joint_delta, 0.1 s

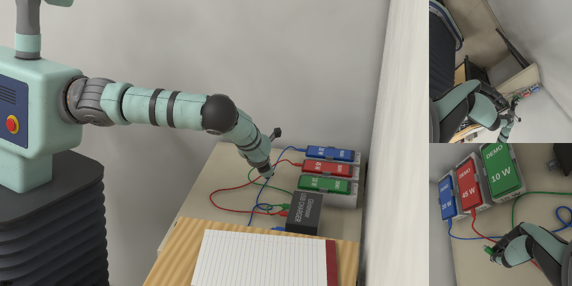R joints 53 93 -81 98 -77 10 -52, 524 -428 72, 74 63 -24, 8 -44 -90, 1, tips 12 30 105, 18 43 106, 4 44 105. L joints 8 17 -4 136 -136 88 -45, 390 70 194, 48 -82 31, 9 39 92, 22, tips 13 -22 104, 17 -56 106, 4 -57 105. Torso joints 237. Base. Camera -951 -1348 955, 72 54 -43, 61 -80 2

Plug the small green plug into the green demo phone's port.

R412506582498634479440499t504526488i498482491m501491495 Lt500500500i500500500m500501500 B500500500
